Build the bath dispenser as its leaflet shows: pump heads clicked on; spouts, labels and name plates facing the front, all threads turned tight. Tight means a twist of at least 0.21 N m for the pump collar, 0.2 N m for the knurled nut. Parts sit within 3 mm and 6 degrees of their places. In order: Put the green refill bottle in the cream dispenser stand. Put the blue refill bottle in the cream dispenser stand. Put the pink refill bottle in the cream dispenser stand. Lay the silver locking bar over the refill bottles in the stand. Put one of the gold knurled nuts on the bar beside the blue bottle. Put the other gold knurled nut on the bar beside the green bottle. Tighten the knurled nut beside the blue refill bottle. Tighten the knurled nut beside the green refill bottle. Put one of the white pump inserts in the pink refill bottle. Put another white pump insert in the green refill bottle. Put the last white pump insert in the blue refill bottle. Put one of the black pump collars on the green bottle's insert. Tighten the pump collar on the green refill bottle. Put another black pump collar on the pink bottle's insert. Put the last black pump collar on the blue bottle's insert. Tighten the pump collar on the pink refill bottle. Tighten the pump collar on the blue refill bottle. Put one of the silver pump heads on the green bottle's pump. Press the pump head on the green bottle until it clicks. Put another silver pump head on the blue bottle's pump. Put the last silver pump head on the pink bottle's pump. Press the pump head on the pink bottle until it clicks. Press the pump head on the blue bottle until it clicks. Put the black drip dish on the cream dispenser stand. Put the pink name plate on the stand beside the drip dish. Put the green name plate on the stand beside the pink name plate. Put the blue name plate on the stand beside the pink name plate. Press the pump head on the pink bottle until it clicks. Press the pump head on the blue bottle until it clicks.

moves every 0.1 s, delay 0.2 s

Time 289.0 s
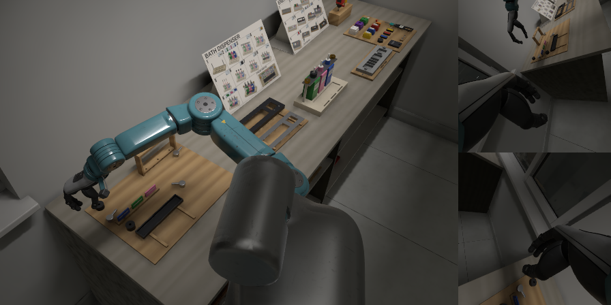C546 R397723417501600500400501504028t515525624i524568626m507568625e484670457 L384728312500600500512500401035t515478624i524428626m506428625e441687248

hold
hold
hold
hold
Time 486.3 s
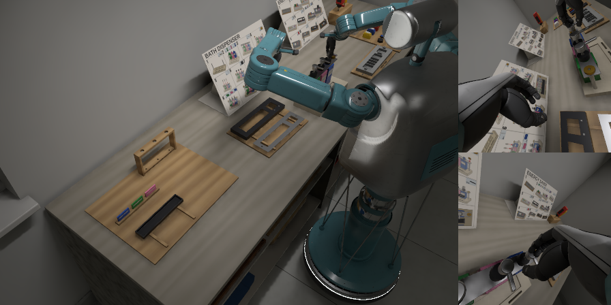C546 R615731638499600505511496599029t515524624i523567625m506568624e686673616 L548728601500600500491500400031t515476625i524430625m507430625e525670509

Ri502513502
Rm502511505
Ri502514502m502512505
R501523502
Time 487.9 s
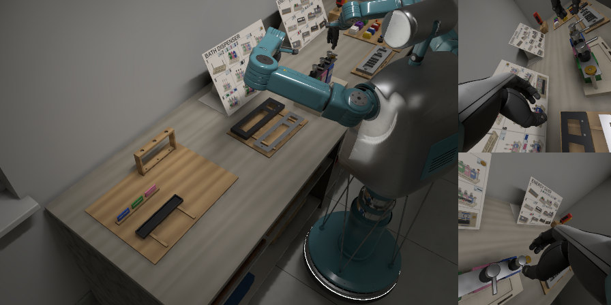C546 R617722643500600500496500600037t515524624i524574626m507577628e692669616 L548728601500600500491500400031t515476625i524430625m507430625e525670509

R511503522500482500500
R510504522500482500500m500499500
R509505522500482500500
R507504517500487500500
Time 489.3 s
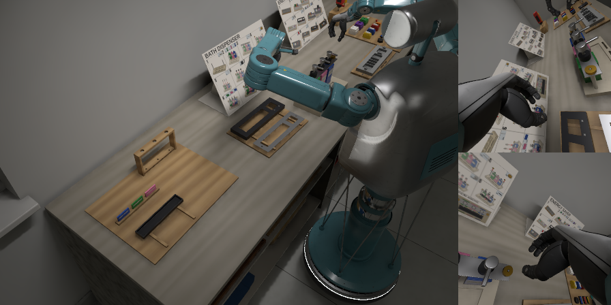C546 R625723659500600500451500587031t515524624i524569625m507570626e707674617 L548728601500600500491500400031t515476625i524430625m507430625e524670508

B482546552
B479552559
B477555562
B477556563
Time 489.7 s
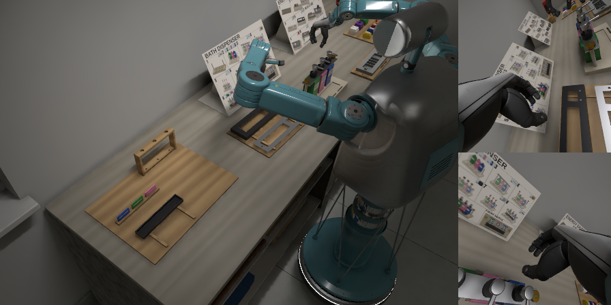C546 R596723642500600500441500581031t515524624i524569625m507570626e683674610 L527728576500600500503500400031t515476625i524430625m507430625e514670480

B478553561
B481548555
B484540545
B488529533
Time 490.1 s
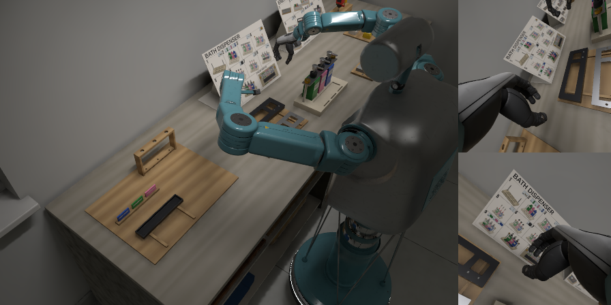C546 R554723606501600500427500568031t515524624i524569625m507570626e645674592 L498728528500600500522500402031t515476625i524430625m507430625e505670432

B493517520
B499507509
B503508510
B507519522
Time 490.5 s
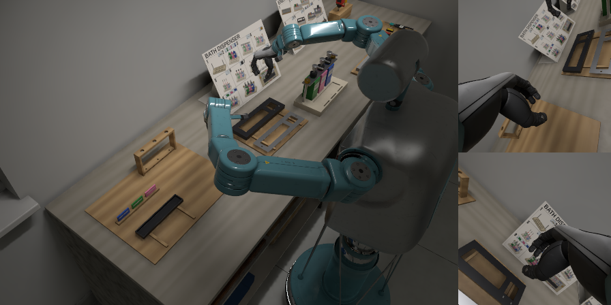C546 R534723582501600500420500560031t515524624i524569625m507570626e626674578 L487728498500600501532500405031t515476625i524430625m507430625e504670404

B510534537
B512546549
B514554558
B515558563
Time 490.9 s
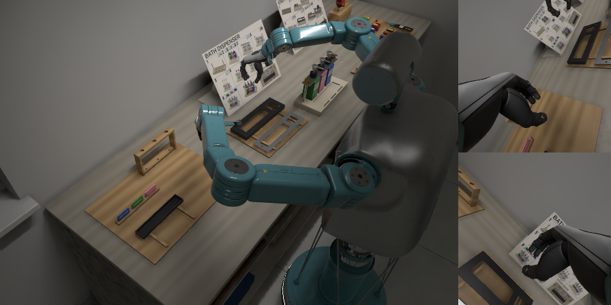C546 R519723572500600500416500554031t515524624i524569625m507570626e611674573 L478728485500600500539500408031t515476625i524430625m507430625e500670392

B515559564
B514556562
B513551557
B511543548
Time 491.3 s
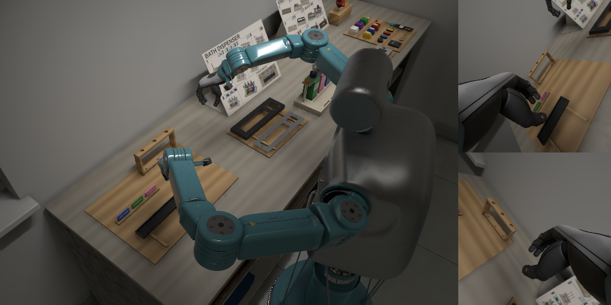C546 R478723532500600500407500537031t515524624i524569625m507570626e568674551 L454728439500600500555500417031t515476625i524430625m507430625e494670352

B509533536
B506521523
B502508510
hold
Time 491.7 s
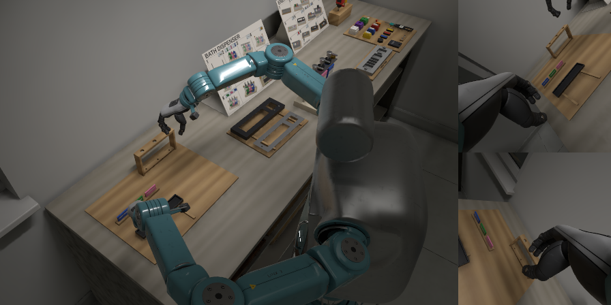C546 R451723495501600500403501523031t515524624i524569625m507570626e538674527 L441728399500600500567500426031t515476625i524430625m507430625e494670319

hold
hold
hold
hold
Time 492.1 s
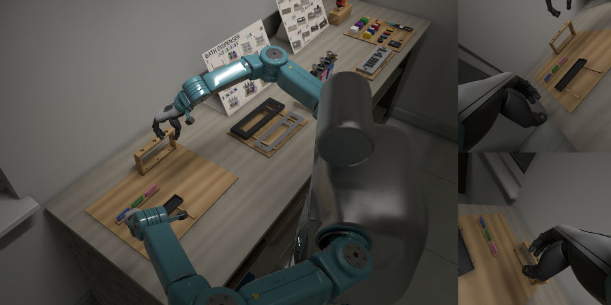C546 R449723491500600500402500521031t515524624i524569625m507570626e535674525 L441728396500600500568500427031t515476625i524430625m507430625e495670316

hold
L501506510501499501500t500497500i500502500m500503500
L501514520503498503500t500495500i500504500m500505500
L502521531505497505500t500494500i500504500m500505500
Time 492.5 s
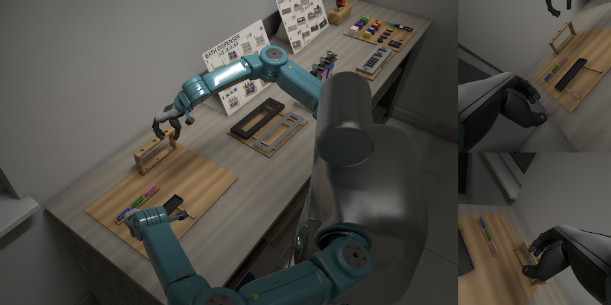C546 R449723491500600500402500521031t515524624i524569625m507570626e535674525 L441728395500600500568500427031t515476625i524430625m507430625e495670316

L503525537506497506500i500504500m500504500
L504528540506497506500t500496499i500501500m500502499
L504529540506496506500t501487496i499506499m499506498
L503529540506496507500t500498500i500501500m500501500
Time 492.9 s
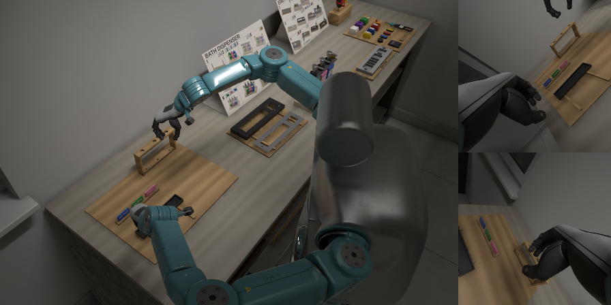C546 R449723491500600500402500521031t515524624i524569625m507570626e535674525 L442736407494600506571509430021t515471625i524434625m507435625e491674322

L503529540506496507500t501493498i500504499m500504499e490532529
L503530540506496507500t499507502i501499501m500498501e493535530
L503532539506496507500e496539532
L503533537506496507500e500542531
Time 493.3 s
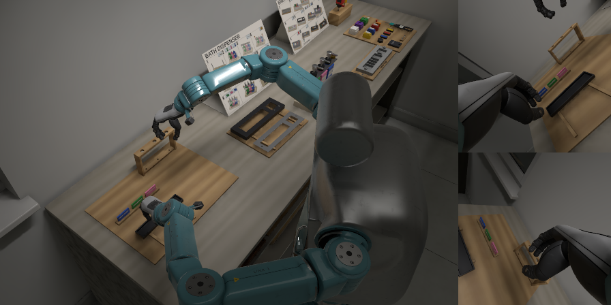C546 R449723491500600500402500521031t515524624i524569625m507570626e535674525 L443748425485598514573521435012t516464623i523437625m506438625e486686334

L503533533505496507500e503540530
L502531523504497506500e505534523
L501527512502498504500
L500516504501499502500
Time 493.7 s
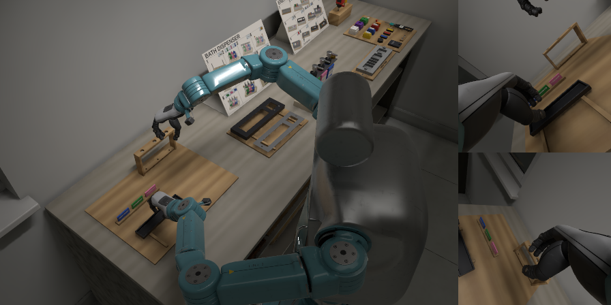C546 R449723491500600500402500521031t515524624i524569625m507570626e535674525 L444762441475595520574532442018t515469625i524436626m506437625e486702348

hold
hold
hold
L499506500
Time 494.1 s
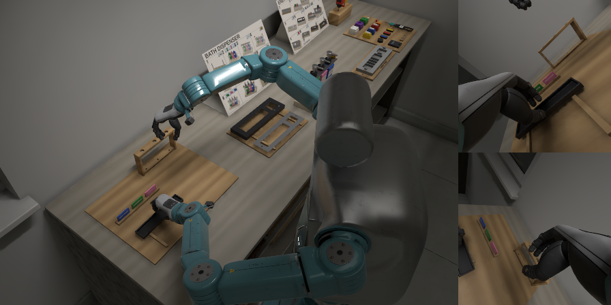C546 R449723491500600500402500521031t515524624i524569625m507570626e535674525 L445769444471593522574536444018t515470625i524436626m506437625e487709351

L499512500
L500515500
L500514500
L500509500
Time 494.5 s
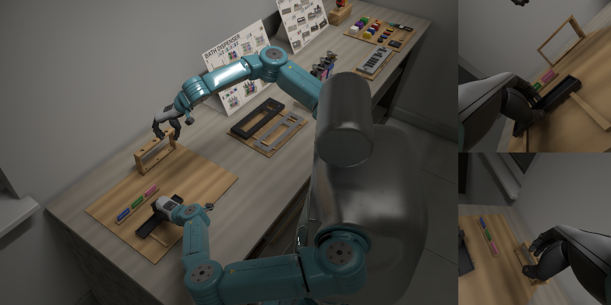C546 R449723491500600500402500521031t515524624i524569625m507570626e535674525 L444773444471593522574536444018t515470625i524436626m506437625e488711352

hold
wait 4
L500500501
hold
hold
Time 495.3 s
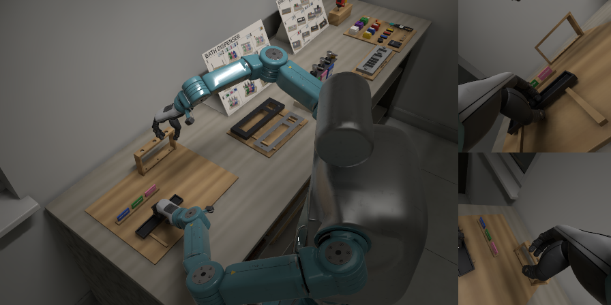C546 R449723491500600500402500521031t515524624i524569625m507570626e535674525 L444776444471593522574536444018t515470625i524436626m506437625e489714352

hold
Rt500504500i500496500m500494500 Lt500494500i500506500m500504500
hold
Rt500504500i500496500m500494500 Lt500494500i500507500m500505500
Rt500504500i500496500 Lt500494499i500507499m500505500
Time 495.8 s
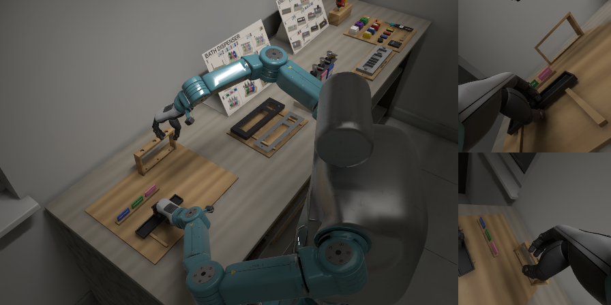C546 R449723491500600500402500521027t515525624i524568625m507567626e535674525 L444776444471593522574536444014t515467625i524439626m506439625e489714353

Rt499500500i500501500 Lt500495500i500507500m500505500
Rt500510498i499496499m500494498 Lt500495500i499506500m500505500
Rt500501500i500498500m500499500 Lt500501500i499501499m500505500
Rt501507498i500497499m500497498 Lt501496498i498504498m500501499
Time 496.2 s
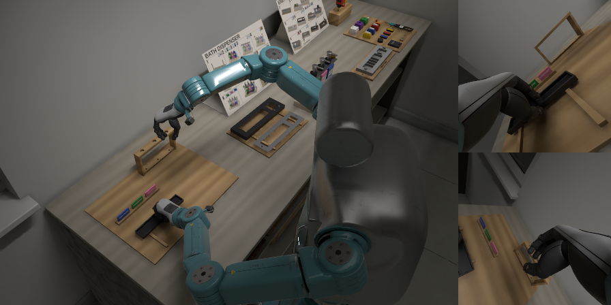C546 R449723491500600500402500521020t515529624i524565625m507563626e535674525 L444776444471593522574536444002t515462625i525445627m506444625e489714353

Rt502515495i499493498m499494497 Lt501490496i498506497m500502498
Rt500498501i500500501m500502501 Lt502485495i499507498m500504497
R497505498500501500500m500504502 L501494499500499500500i499508497
R492513493500504500500 L501481496
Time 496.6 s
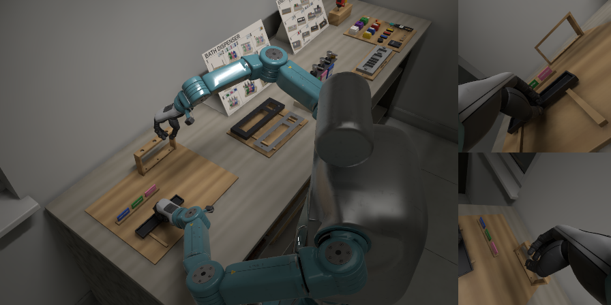C546 R449723491500600500402500521003t516540621i523559624m506557623e535674525 L444776444471593522574536444001t515462624i524447626m506445625e489714353

R487523488500507501500 L502469488500498500500m499506497e494479484
R483531484500510501500 L504463475500496500500i498506498e494474473
R480536482501512501500 L507461465500495500500e497474465
R479538481501512501500 L508462460500495499500
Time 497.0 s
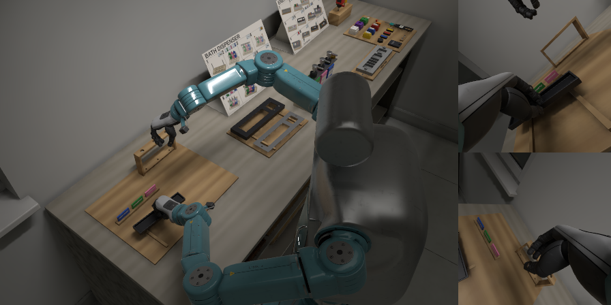C546 R445730488500600500404500528016t515531624i524562626m506562625e532676522 L445766441470593521576536446000t515461624i525448625m506445625e488709349

R479539481501512501500 L508463459500495499500
R479540482500512501500 L508464459500494500500
R480540483501512501500 L508465458500494500500e510477462
R482540485501512502500 L508466457499495500500e513476462
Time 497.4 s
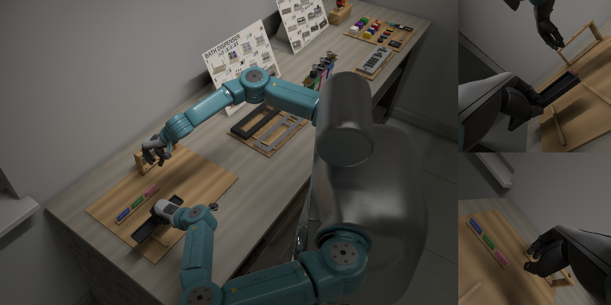C546 R436747480500600501411499545016t515531625i524562626m506562625e521684509 L448751424469593519580536452000t515461624i525447626m506445625e488699333

R487537488501510502500 L508466457499495499500e516478462
R493532493500506501500 L508466457500495499500e520480463
R497521497500503501500 L507469461500495500500e521482467
R499509499 L506475468500496500500
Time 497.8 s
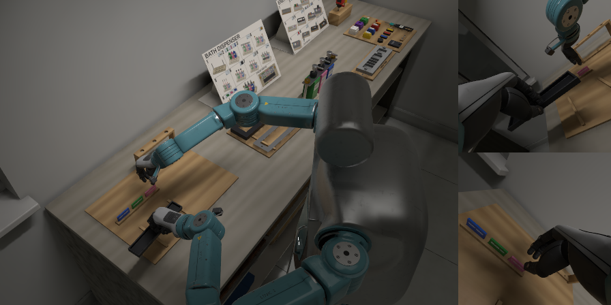C546 R429763474498600502419498559016t515531625i524562626m506562625e514695492 L452736406468593516583536458000t515461624i525447626m506445625e493690317

L505484479500497500500
L502493491
L500498498
hold
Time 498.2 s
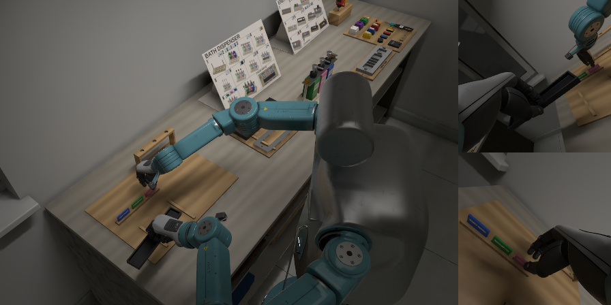C546 R429767474498600502420497560016t515531625i524562626m506562625e513698488 L454727394467593515585536463000t515461624i525447626m506445625e501685305

hold
R500506501500500499500
R499512502
R499515501
R500513500
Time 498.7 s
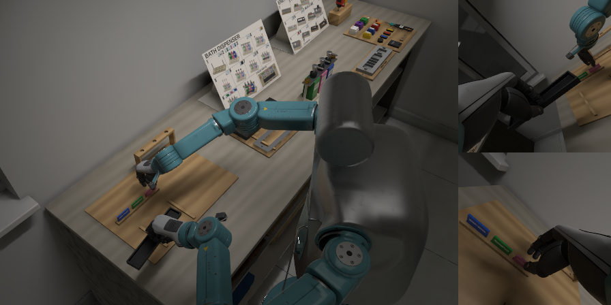C546 R429768474498600502420497560016t515531625i524562626m506562625e513699488 L454727394467593515585536463000t515461624i525447626m506445625e501684304

R501508500
R500503500
hold
hold
